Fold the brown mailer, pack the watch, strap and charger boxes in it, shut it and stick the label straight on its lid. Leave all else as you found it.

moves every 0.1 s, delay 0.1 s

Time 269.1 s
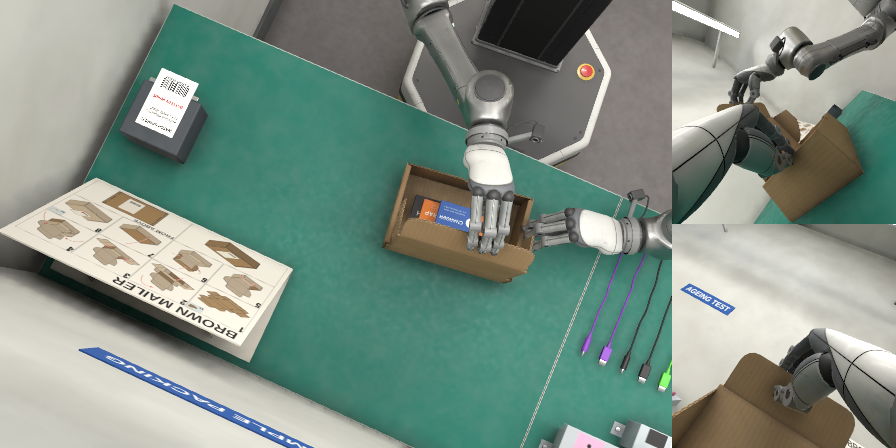C582 R553784281488541410494409459011t517538633i524565634m506565634r489563632e530819412 L582834290421560488561577481000t518451633i525439637m506444635r489449632e700808346

R500476499t499493502i500503501m500503501r500507500 Lt500497499
R498478493 Lt500497499
R497485485
R496492479e495494476
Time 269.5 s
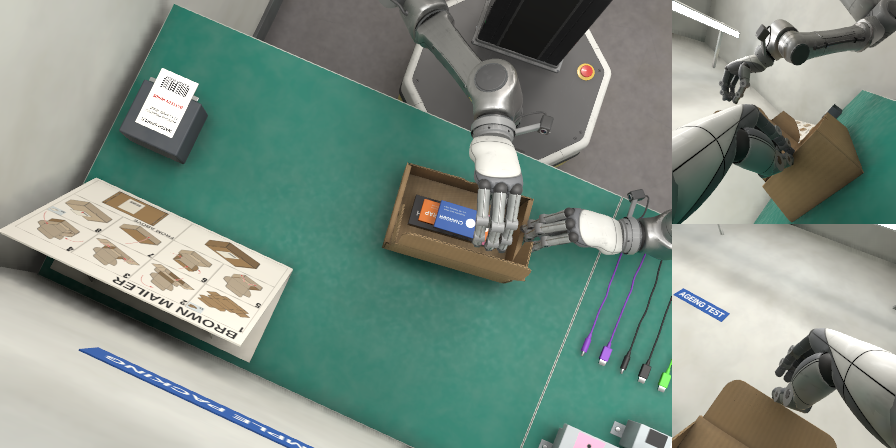C582 R553774281488541410495409459018t516534634i524568635m506568635r489568632e527818405 L582834290421560488561577481000t518451633i525439637m506444635r489449632e700808346

R496497479e494493479
R496498483e491493483
R497499491e493495489 Lt500497499
Lt500497499
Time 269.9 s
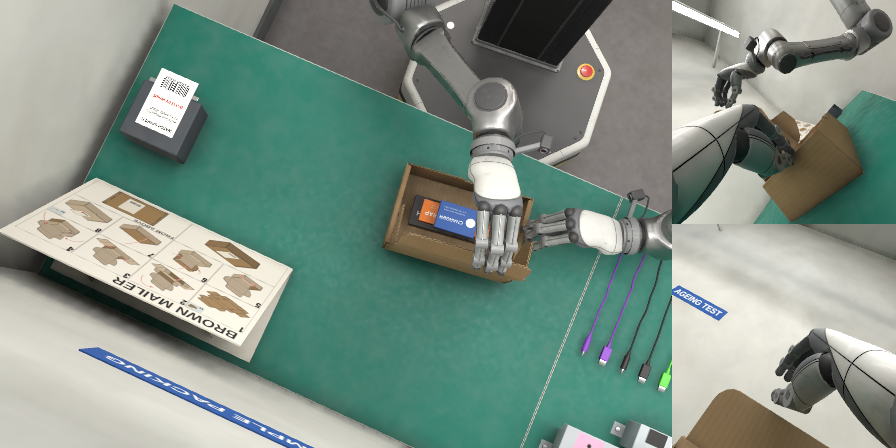C582 R552772272488541410494409459020t516532635i524568636m506569635r489570632e525815397 L582834290421560489561577481000t518451633i525439637m506444635r489449632e700808346

Lt500497499
R500499501
hold
R499504501
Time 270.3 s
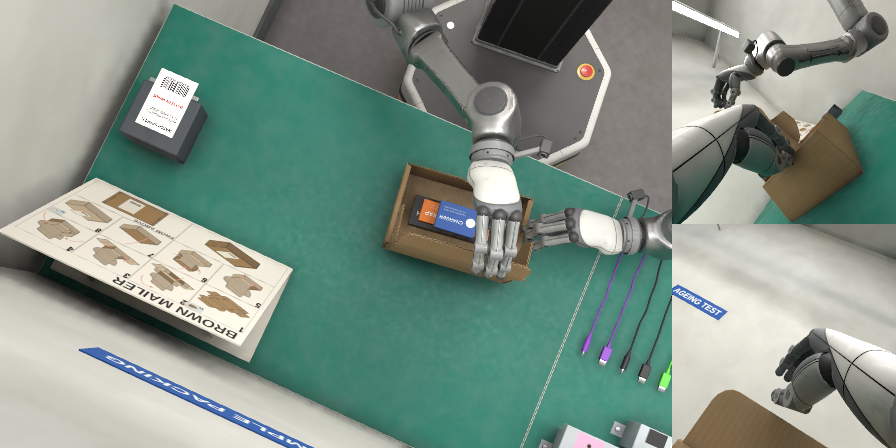C582 R551772271488541410495409460020t515532635i524568636m506569635r489570632e524815396 L582834290421560488561577481000t518451633i525439637m506444635r489449632e700808346

R498510501 Lt500497499
R499512503 Lt500497499
R500510506 Lt500497499
R502509509
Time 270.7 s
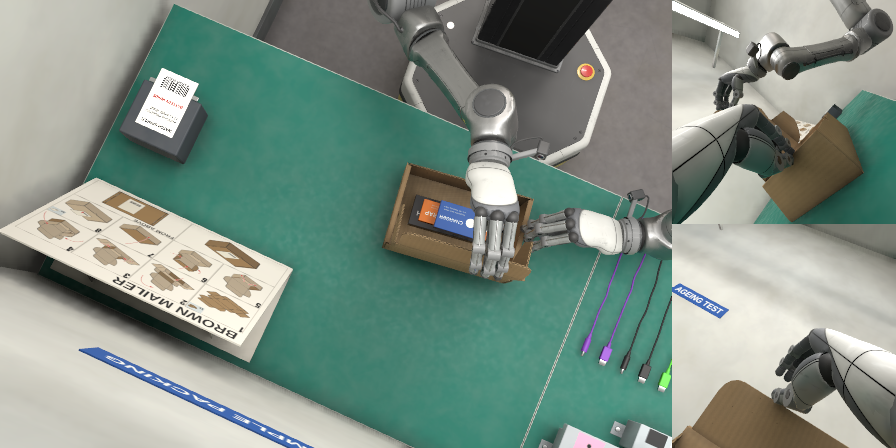C582 R551775272488541409495409460018t516534634i524568636m506569635r489570632e525816398 L582834290421560488561577481000t518451633i525440637m506444635r489449632e700808346

R502510511
R501512506t499493501
R499514498t498490502
R498517494t498486502
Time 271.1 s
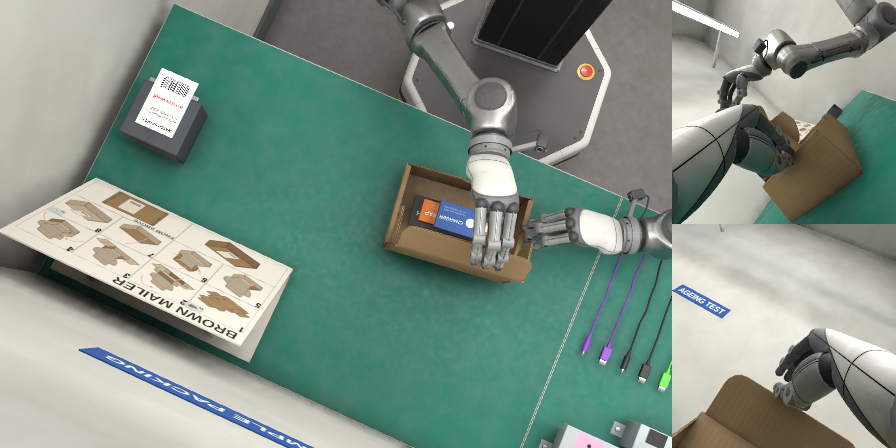C582 R552778275488541409495409460010t517542632i524568636m506569635r489570632e527817403 L582834290421560488561577481000t518451633i525440637m506444635r489449632e700808346

R499519494t497484503
R499520496501500500500t497482503e502501504
R499520498503500500500t497485503
R499521498505500499500t498487502
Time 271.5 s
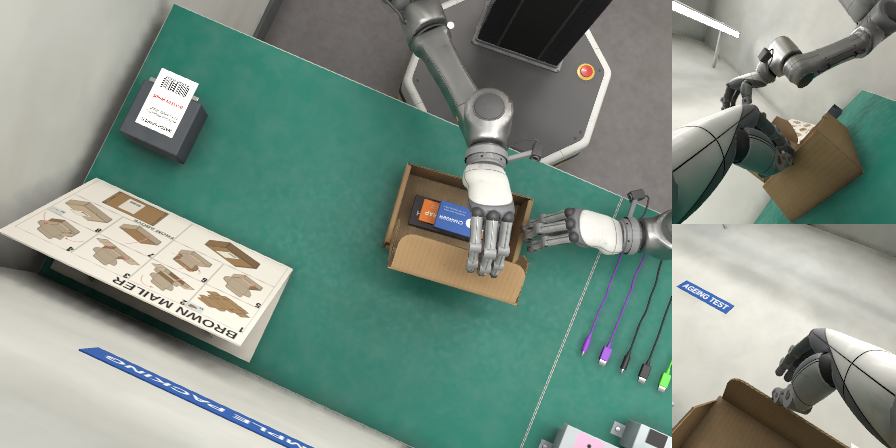C582 R552785273488542410495409459020t516533634i524568636m506569635r489570632e529818404 L582834290421560488561577481000t518451633i525439637m506444635r489449632e700808346

R498522498507500499500 Lt500497499
R497518499509500499500t499494500 Lt500497499
R497512499512500499500i500502500m500501500r500501500 Lt500497499
R498506500516500498500t499494500i500503500m500503500r500502500 Lt500497499
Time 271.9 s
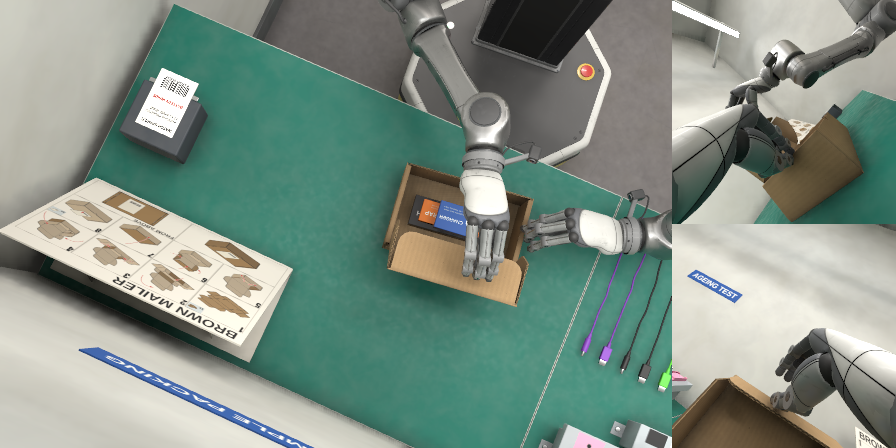C582 R551793273489551415493414449025t515528635i524568636m506569635r489570632e528818404 L582834290421560488561577481000t518451633i525439637m506444635r489449632e700808346

R499502500519500498500t499493501m500502500 Lt500497499
R500500501520500498500t498490501i500504500m500505500r500504500e476485472 Lt500497499
R501499501520500498500t499491501i500502500m500502500r500502500 Lt500497499
R502499503520500498500t498488500i500504500m500505500r500505500 Lt500497499
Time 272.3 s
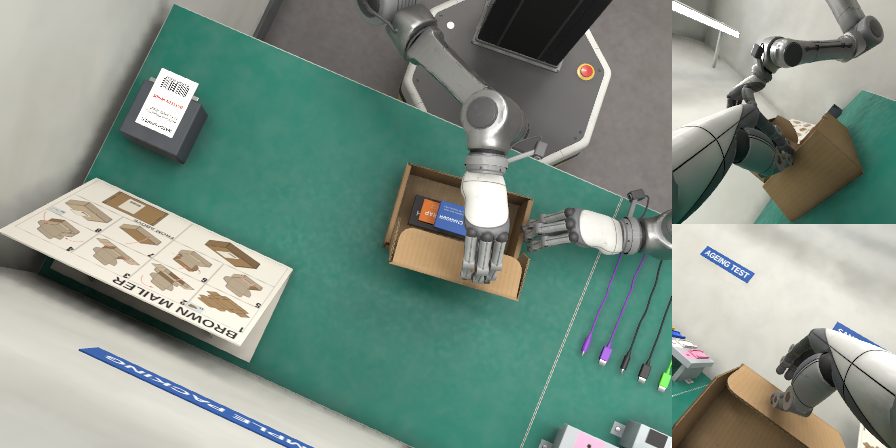C582 R552795273491572431490430429029t515528634i525572636m506573635r489573632e520814396 L582834290421560488561577481000t518451633i525439637m506444635r489449632e700808346

R503500504520500498500t499491500i500501500m500501500r500501500 Lt500497499
R503501505520500498500t498489500i500504500m500504500r500504500 Lt500497499
R503503506520500498500t499492500i500502500m500502500r500502500 Lt500497499
R503504508519500498500t498490500i500505500m500505500r500505500e499488476 Lt500497499
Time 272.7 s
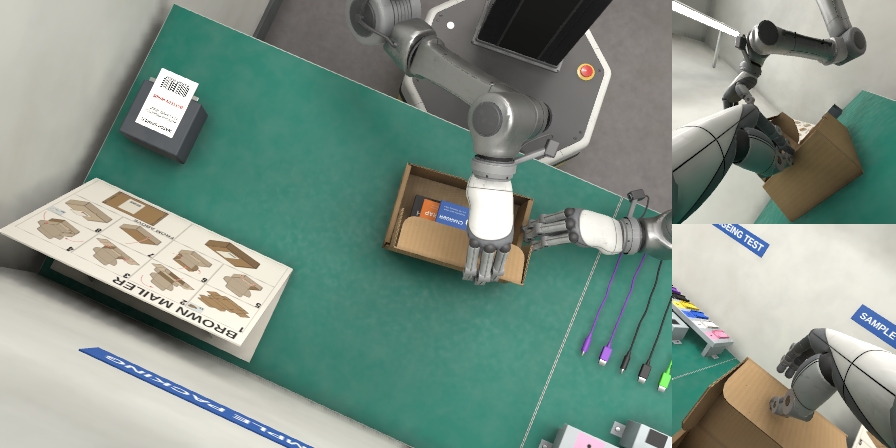C582 R553796275494588453488453412040t514520634i525576636m506576635r489577632e516808385 L582834290421560488561577481000t518451633i525439637m506444635r489449632e700808346

R504505510518500498500t498491500i500506500m500506500r500506500 Lt500497499
R504507513515500499500 Lt500497499
R505509516513500499500t500499500i501500500m500499500r500500499 Lt500497499
R505511520508500499500t501507500i500498500m500498500 Lt500497499
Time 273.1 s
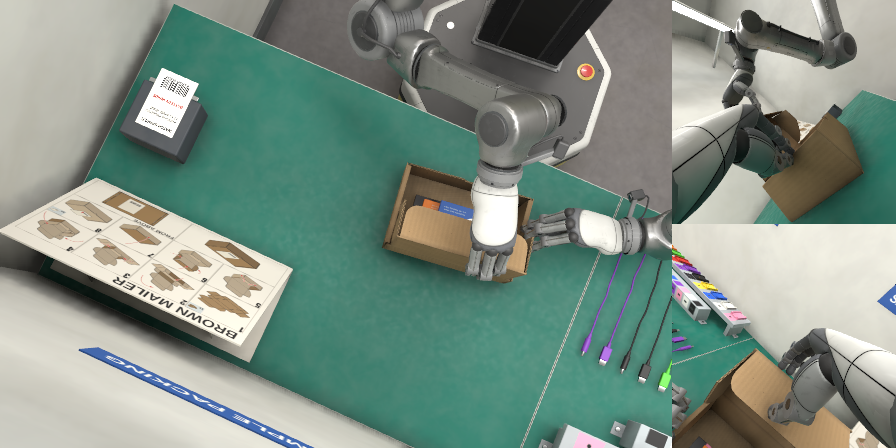C582 R555799281497597476488475404054t512512634i525582636m506582635r489583632e517805377 L582834290421560489561577481000t518451633i525439637m506444635r489449632e700808346

R505513523t501508500i500497500m500497500r500497500 Lt500497499
R505516525501500500500i500499500m500497500r500496500 Lt500497499
R505517524t501507500m500496500r500496500 Lt500497499
R504519523498500500500t502509500m500499500r500496500 Lt500497499
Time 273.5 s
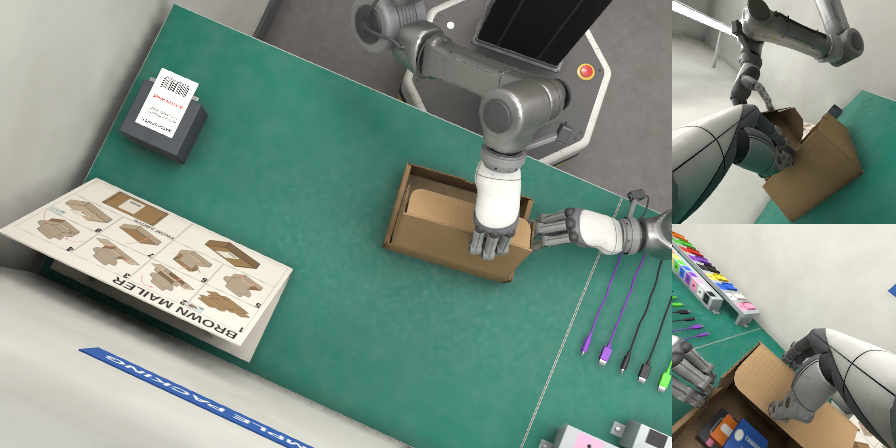C582 R558804290498598481488481403048t513516634i525582636m506579636r489578631e519808382 L582834290421560488561577481000t518451633i525439637m506444635r489449632e700808346

R504521521496500500500t500505499i500497499m500498499r500497500 Lt500497499
R503522520492500501500t500508499i499494499m500497499 Lt500497499
R503523519488500501500t500507499m500496499e495512544 Lt500497499
R502524518485500501500t500507499m500497500r500499500e495511551 Lt500497499
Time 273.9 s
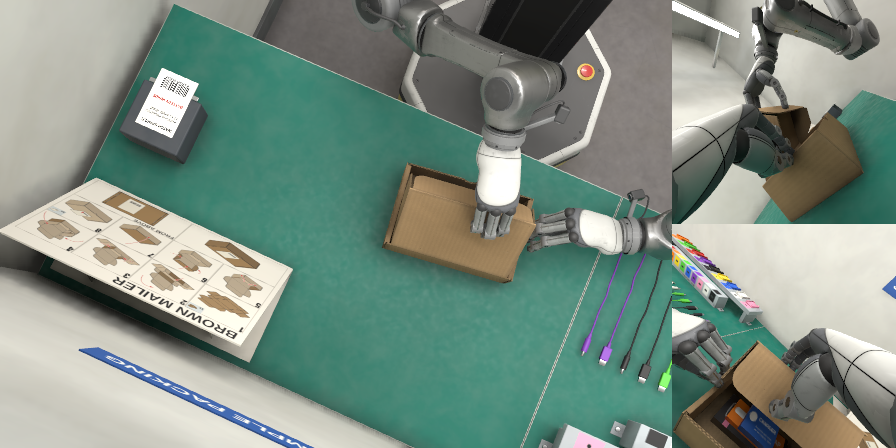C582 R560811298496596473488473404045t513518634i525581635m506578635r489575631e519813394 L582834290421560488561577481000t518451633i525439637m506444635r489449632e700808346

R502524517482500502500t500507499m500498500e498510555 Lt500497499
R501525516480500502500 Lt500497499
R501526515480500502500 Lt500497499
R502525513482500502500t500506500i500497500r500499500 Lt500497499
